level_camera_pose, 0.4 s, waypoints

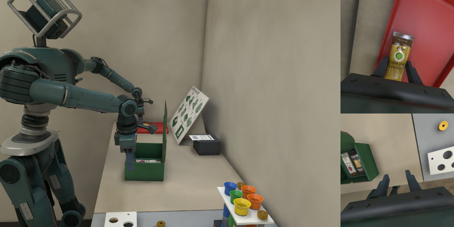R -114 412 924, 8 98 17, 6 17 -98, 45. L -161 535 1799, 14 99 2, 23 -1 -97, 47. Base. Camera 1403, 1 24 97, 100 -5 0
R472603481508598517506517402045 L460634700514599502523499403047 B500500500

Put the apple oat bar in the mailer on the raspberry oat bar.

L455618691514599502524499403045
